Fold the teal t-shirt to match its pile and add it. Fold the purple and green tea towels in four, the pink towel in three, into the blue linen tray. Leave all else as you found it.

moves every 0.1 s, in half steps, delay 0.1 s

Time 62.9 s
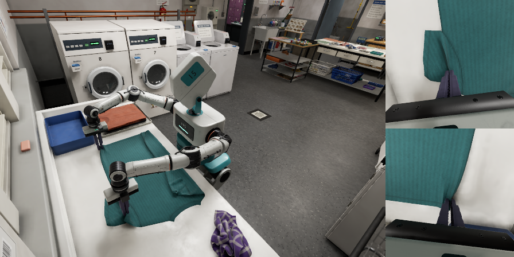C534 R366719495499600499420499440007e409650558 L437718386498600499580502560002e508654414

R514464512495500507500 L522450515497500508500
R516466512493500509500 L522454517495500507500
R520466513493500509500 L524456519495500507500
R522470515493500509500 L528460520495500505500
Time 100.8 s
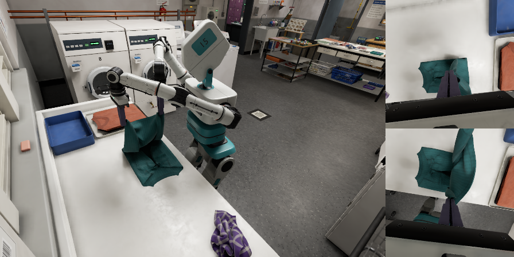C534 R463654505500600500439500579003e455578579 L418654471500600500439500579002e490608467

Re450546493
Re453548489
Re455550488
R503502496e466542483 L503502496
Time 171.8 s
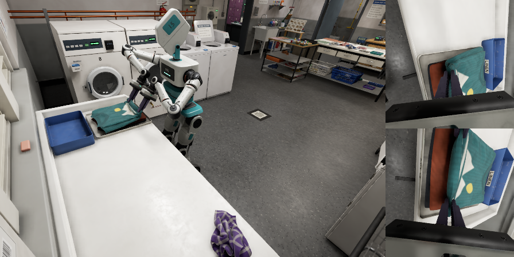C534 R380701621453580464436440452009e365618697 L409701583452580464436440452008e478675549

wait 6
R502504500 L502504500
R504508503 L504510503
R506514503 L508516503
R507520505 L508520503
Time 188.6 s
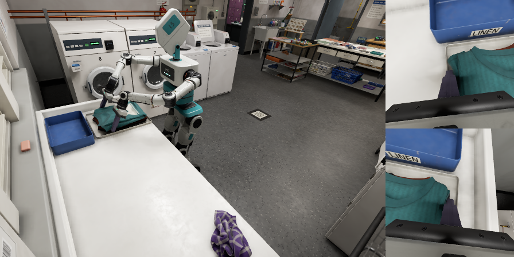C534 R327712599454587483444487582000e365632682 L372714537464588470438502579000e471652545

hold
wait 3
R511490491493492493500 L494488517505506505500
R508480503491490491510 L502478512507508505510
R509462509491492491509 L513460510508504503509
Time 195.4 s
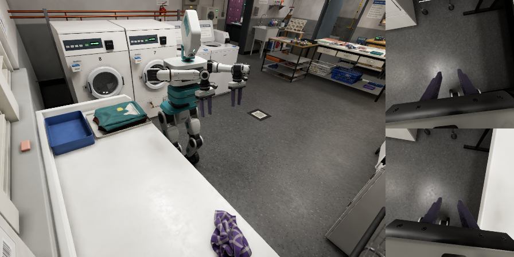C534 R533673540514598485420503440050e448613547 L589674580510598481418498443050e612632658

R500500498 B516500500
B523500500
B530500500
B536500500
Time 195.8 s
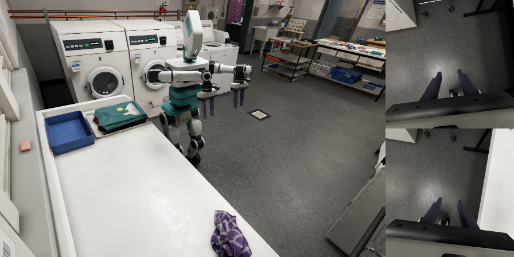C534 R537673533515598485420503440050e451613542 L593673574510598481418498443050e615632652

B543500500
B548500500
B553500500
B558500500
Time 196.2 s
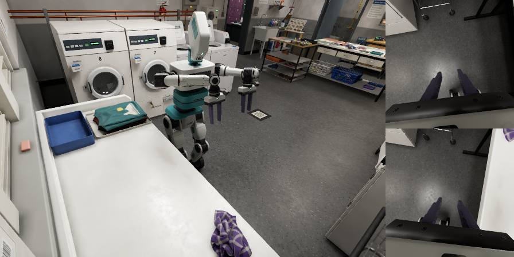C534 R547673520515598485420503440050e462613527 L603673560510598481418498443050e626632638

B562500500
B565500500
B568500500
B570500500
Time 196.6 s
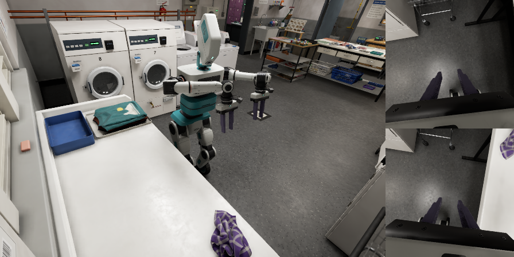C534 R562673498515598485420503440050e478613506 L619674539510598481418498443050e641632616

B571500500
B572500500
B572500500
B571500500
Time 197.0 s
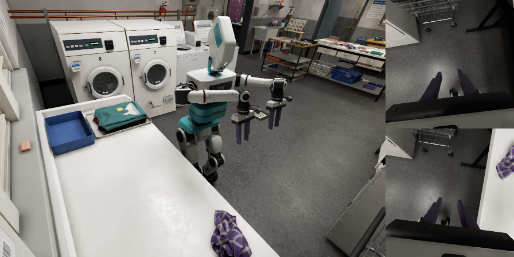C534 R583673470515598485420503440050e496613480 L639674510510598481418498443050e660632591

B569500500
B567500500
B564500500
B561500500
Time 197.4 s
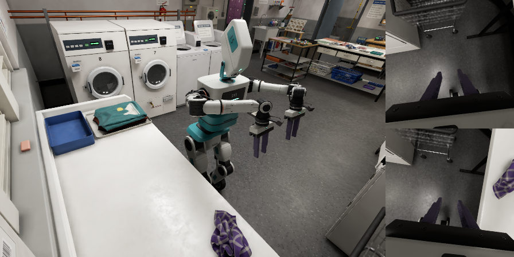C534 R600673445515598485420503440050e514613456 L657674486510598482418498443050e677632566

B557500500
B552500500
B547500500
B541500500
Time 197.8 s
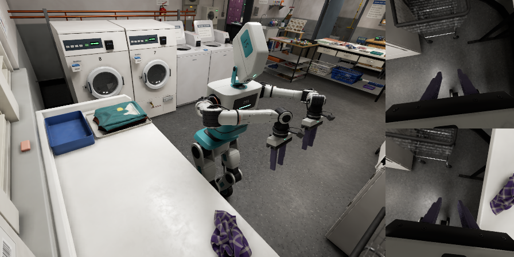C534 R615674425514598485420503440050e528613435 L671674466510598482418498443050e692632545

B534500500
B528500500
B521500500
B514500500
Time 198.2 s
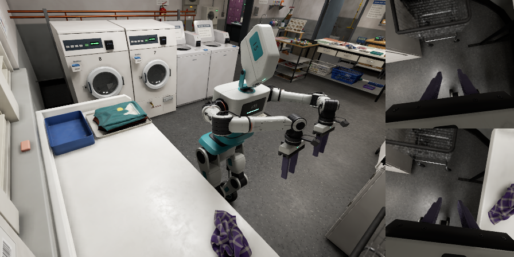C534 R622673415514598485420503440050e538613422 L679674455510598482418498443050e701632533

B507500500
B502500498
L500498502 B500500493
B500500487
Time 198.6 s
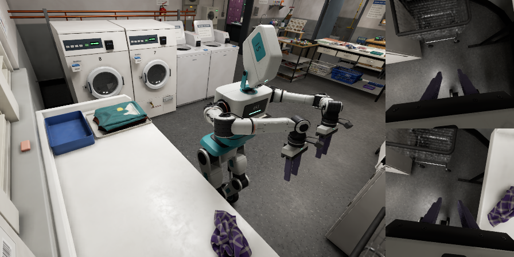C534 R624673412514598485420503440050e540613419 L681674452510598481418498443050e704632529

B500500480
B500500473
R498500500 L498500500 B501500466
R498500500500502500500 B501500460
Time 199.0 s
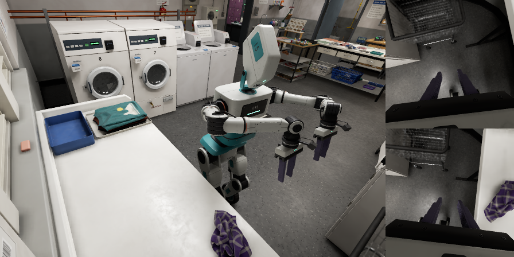C534 R617673409514598484417503445050e533613422 L676673447509598481415498448050e703632522

B500500454
L498500498 B500500448
B500500443
R498500500 B500500438
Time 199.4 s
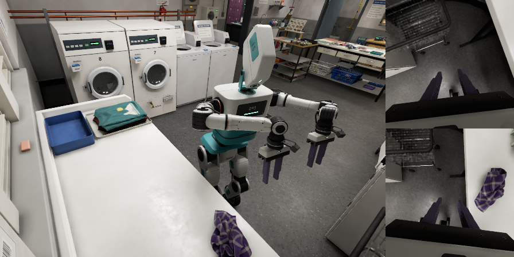C534 R596673405511598482409503459050e517613429 L660673432506598480408498462050e700632505

B500500434
B500500430
B500500426
B500500423
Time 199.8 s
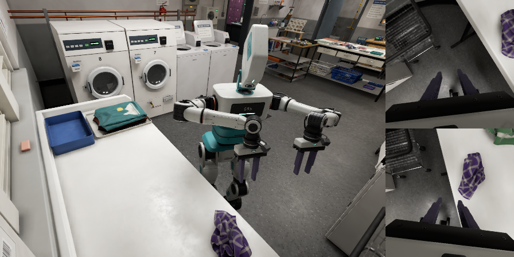C534 R572673403508598481403503476050e497613443 L640674419502598479402498479050e690632481

R498500500 B500500420
B500500418
B500500417
B500500416
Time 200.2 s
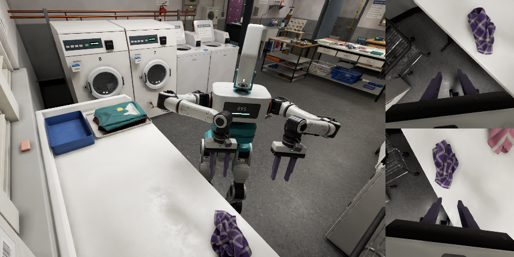C534 R536673410502598479400503503050e476613465 L605674406497598479400498506050e674632456

B500500416
B500500416
B500500417
B500500419
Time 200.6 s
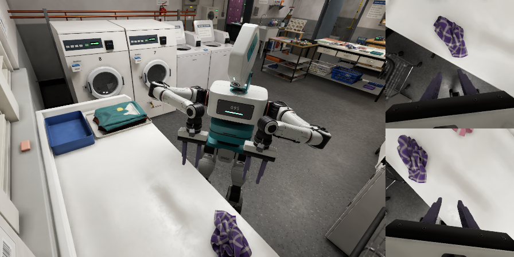C534 R508673423498598479403503526050e461613494 L575674403492598481404498528050e650632434

B500500421
B500500423
B500500425
B500500429
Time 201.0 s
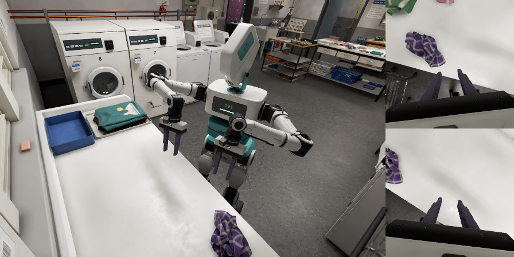C534 R480673445492598481414503551050e454613523 L539674409487598484415498553050e623632420

B500500433
B500500438
R500500498 B500500443
B500500448
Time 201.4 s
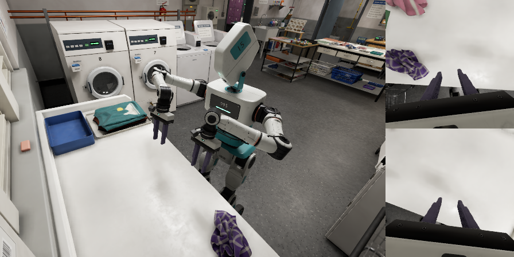C534 R464673467488598483426503567050e454613549 L515673419484598486428498569050e597632413

B500500453
R502500500 B500500459
B500500466
L502500498 B500500472
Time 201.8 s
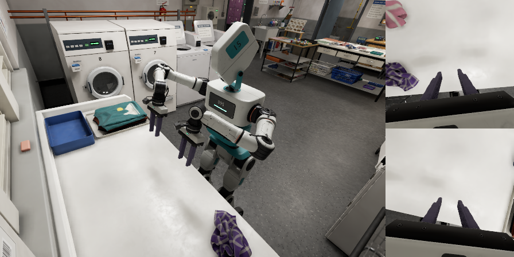C534 R455673483486598484435503576050e457613566 L499673429482598489438498578050e579632411

R500500498 B500500479
B500500486
R500500498 B500500492
hold
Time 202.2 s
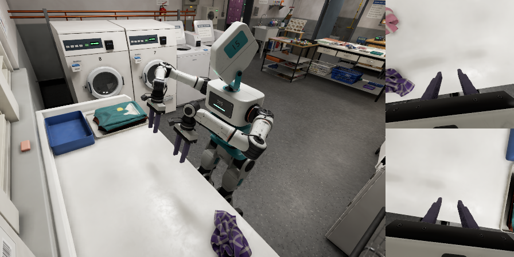C534 R452673490485598485440503580050e459613574 L493673433482598490442498582050e571632411

hold
hold
L512498484
L525494465
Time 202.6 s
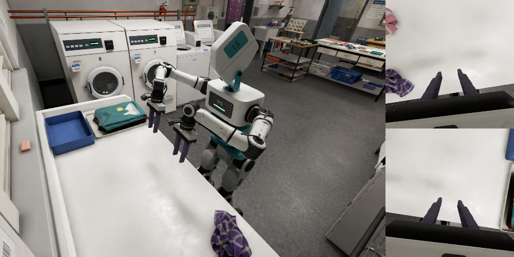C534 R452673490485598485440503580050e459613574 L493673433482598490442498582050e570632411

L542492447
L554492435498498498500
L559494427
L561496428
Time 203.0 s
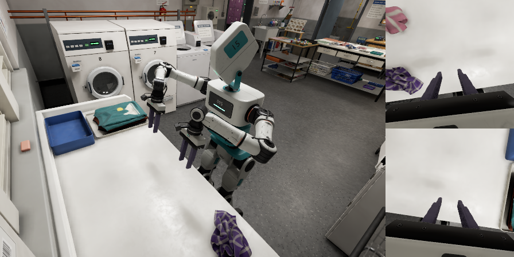C534 R452673490485598485440503580050e459613574 L503672421482598489442499581050e580633407

L562498430498498498500
L562498430
L560498432
L562500432
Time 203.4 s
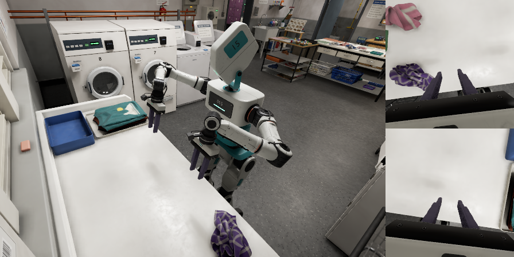C534 R452673490485598485440503580050e459613575 L516671406483598488441499581050e595634404

L564506434500498498500
L566510434
L565514436501500496500
L567516439
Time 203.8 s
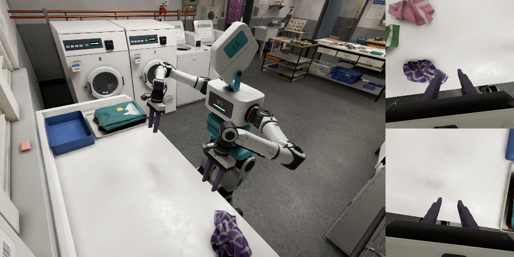C534 R452673490485598485440503580050e459613575 L529672393484598488441499580050e609636404

L567520439500500498500
L567524443
L555522453500500498500
L539514467
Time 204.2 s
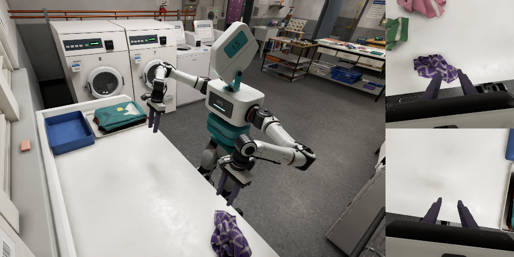C534 R452673490485598485440503580050e459613575 L545677378485598489441500581050e621638406

L521508483500500498500
hold
hold
hold
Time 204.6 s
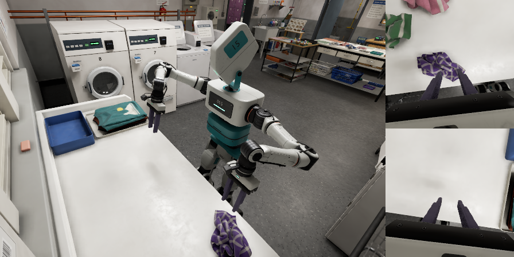C534 R452673490485598485440503580050e459613574 L549679375486598490441500581050e625639407

hold
hold
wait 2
L497512508502498498500
L496526516503498496496
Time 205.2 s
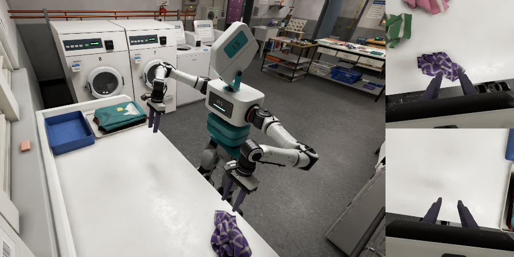C534 R452673490485598486440503580050e459613574 L549679375486598490441500581050e624639407

L495542522505498495500
L494554527505498495494
L492560529505498493500e496508497
L492560531505496493500e492504497
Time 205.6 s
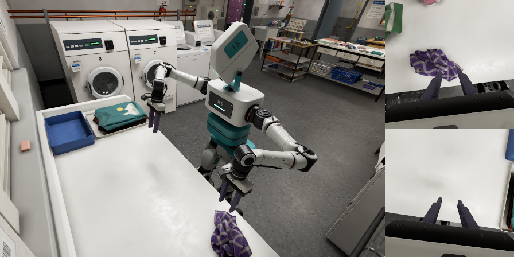C534 R452673490485598486440503580050e459613574 L547689381491599493439500580044e624641406

L492558531507496493500
L492558531507498493495
L492558529507498493500
L494556529505496495500
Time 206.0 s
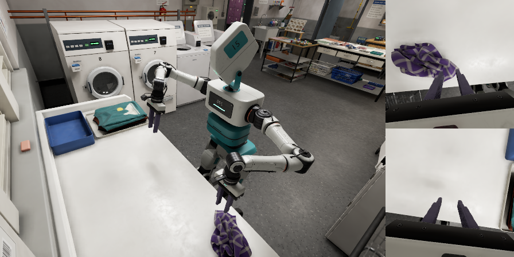C534 R452673490485598486440503580050e459613574 L546702387497600497438500578039e621642406

L495546523505498495500
L496532518
L497516510502498498500
hold
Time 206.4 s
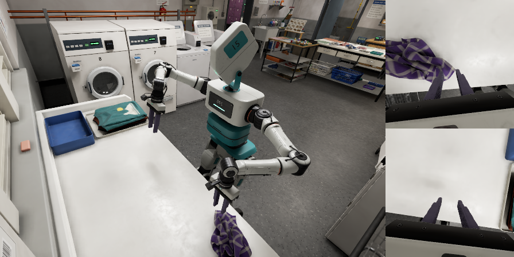C534 R452673490485598486440503580050e459613574 L544711392500600500436500577039e619645405

L500500500500500500500
hold
L502502500
L502506500
L500512498
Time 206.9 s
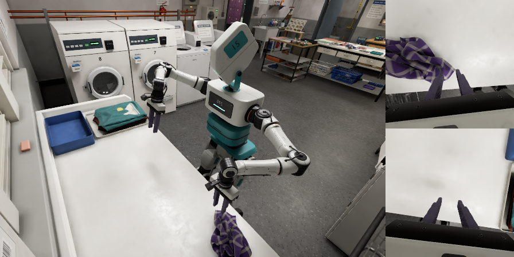C534 R452673490485598486440503580050e459613574 L545711392500600500436500577039e618645405

L500522498
L500528498
L502530498
L502528498500502500500
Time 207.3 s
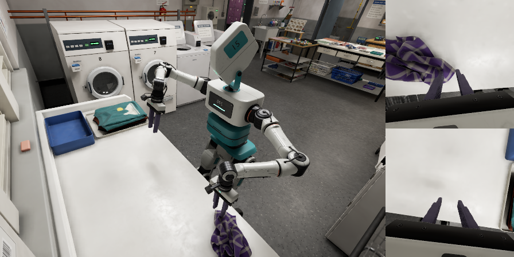C534 R452673490485598486440503580050e459613574 L545716392500600500436500577039e619647405

L500522498
L500516500
L500508500
hold
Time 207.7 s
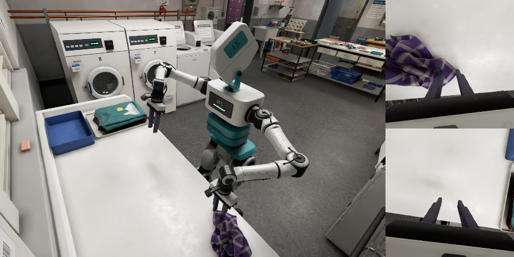C534 R452673490485598486440503580050e459613574 L545721392500600500437500577039e618648406

hold
L500500500
L500502500
L500504500
L500504500500500500497
L500504500500500500509
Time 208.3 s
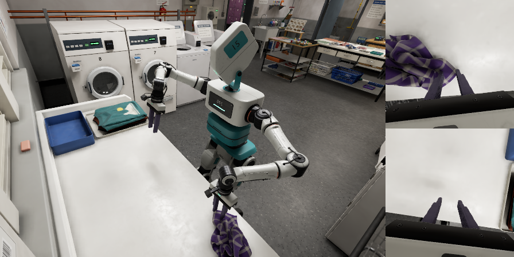C534 R452673490485598486440503580050e459613574 L545721391500600500437500577039e619648406

hold
L500504500
L500504500500500500490
L500504500500500500490
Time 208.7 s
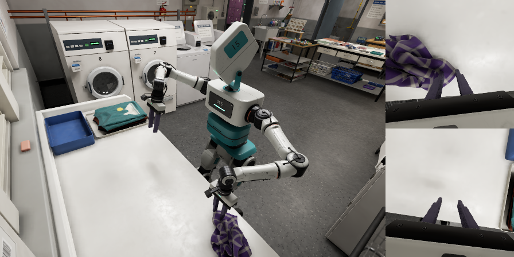C534 R452673490485598485440503580050e459613574 L545722391500600500437500577037e619648406

L500506500
hold
hold
hold
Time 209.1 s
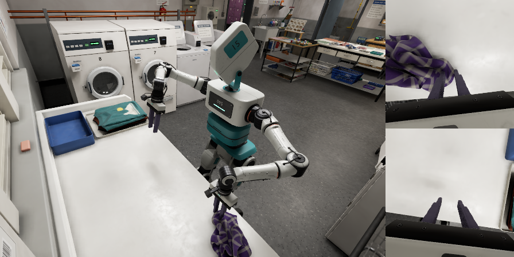C534 R452673490485598485440503580050e459613574 L545722391500600500437500577028e619648406

L502506500500500500490
hold
hold
L500504500
hold
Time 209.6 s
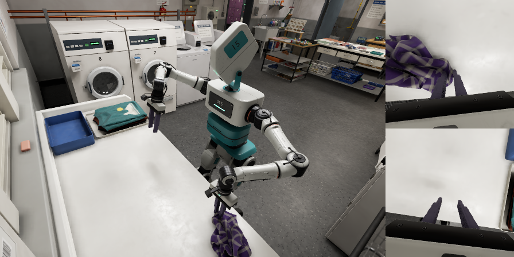C534 R452673490485598485440503580050e459613574 L545722391500600500437500577020e619648406

L500506500
L500506500500500500491
hold
hold
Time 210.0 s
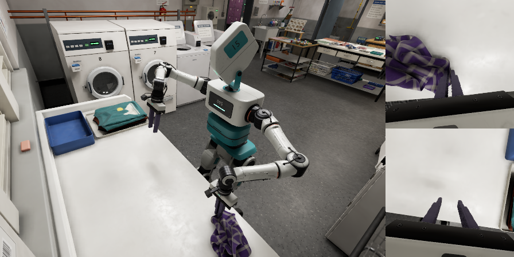C534 R452673490485598485440503580050e459613574 L545722391500600500437500577009e619648406

hold
L502506500500500500495
hold
hold
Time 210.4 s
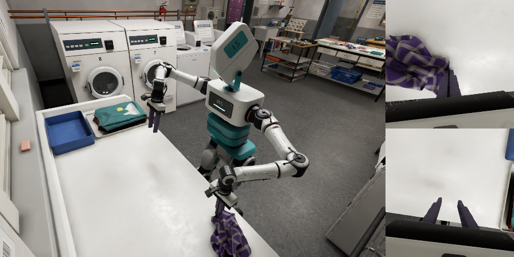C534 R452673490485598485440503580050e459613574 L545722391499600500437500577003e619648406

hold
hold
hold
hold
hold
L502504500
hold
L502506500
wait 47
L500486500500500500500
L500462502498500502500
L496430501495500505500
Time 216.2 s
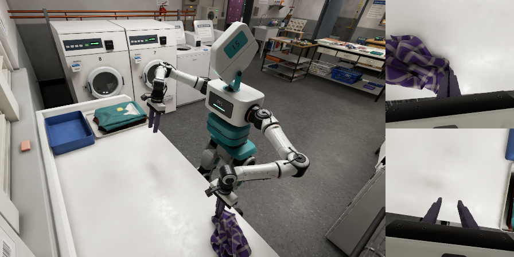C534 R452673490485598486440503580050e459613574 L545719392499600499437500577003e619648406

L494410503495498507500
L489404505492500511500
L487404506490500515500
L485404506488500516500
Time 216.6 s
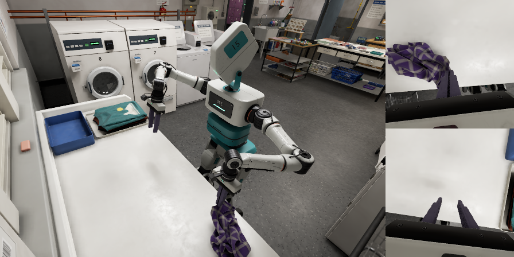C534 R452673490485598486440503580050e459613574 L543703392493600495437500577003e622644406

L481404505488502516500
L479406505488502516500
L477406507487500518500
L475406507487500518500e496478499
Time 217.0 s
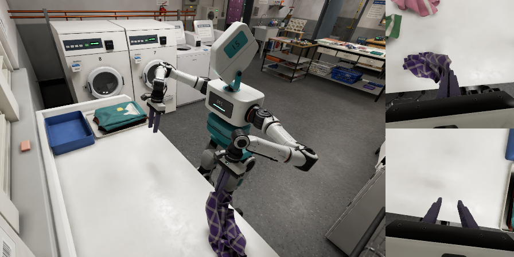C534 R452673490485598486440503580050e459613574 L539679394479596484437499578002e624640407

L475408509488502516500e490474499
L475408509486502516500
L472410510486500516500
L470410514487502518500
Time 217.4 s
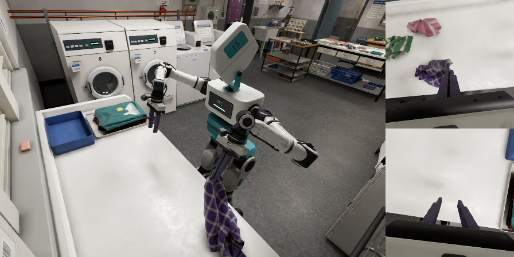C534 R452673490485598486440503580050e459613574 L533659395466591474438499578002e622635406

L468412516487502518500
L465412517486502516500
L463412519486500516500
L461412521488500516500
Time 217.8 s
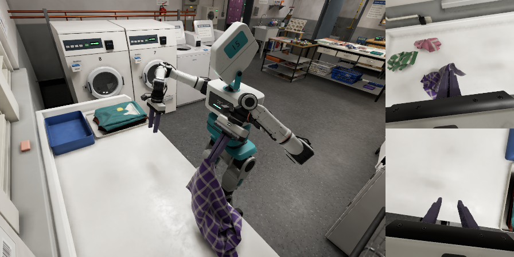C534 R452673490485598486440503580050e459613574 L526639399455583466439499579002e616630405

L460412523487502518500
L460414525485502518500
L460414527486502516500
L460414529486502516500e470448514
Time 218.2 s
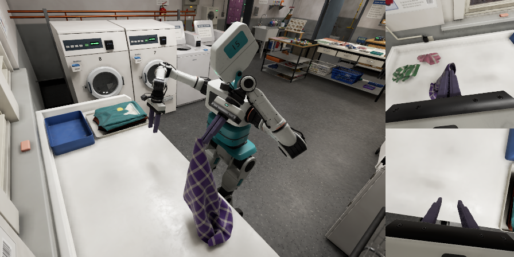C534 R452673490485598486440503580050e459613574 L518620404445572459440499580002e606622406

L460416529485500518500e481444518
L462414527487500518500
L462416529490502515500
L461418531490502513500
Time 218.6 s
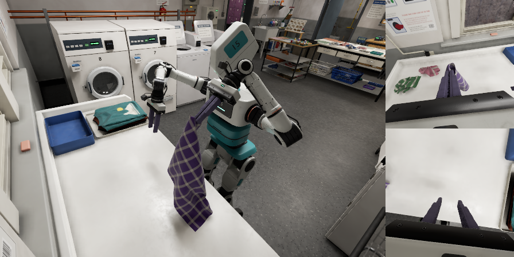C534 R452673490485598486440503580050e459613574 L510604410437562453440500580002e599611409

L463418533490500515500
L463416533490500515500
L463416535490500513500
L461418537490500513500
